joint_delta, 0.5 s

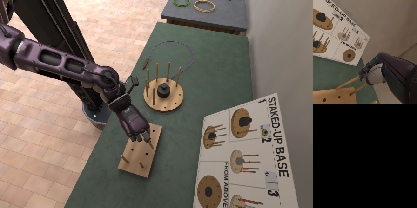R joints 75 81 -105 87 16 -43 101, 484 -562 196, 25 -23 -94, 68 -65 34, 0, tips 12 31 104, 19 40 105, 6 45 106, -9 34 52, -18 33 46. Torso joints 780. Base. Camera 529 -703 628, -5 51 -86, 99 11 1

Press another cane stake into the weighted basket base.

R561424455588508452468500t501507498i500502500m500497498r500501499l500500500 B500500500
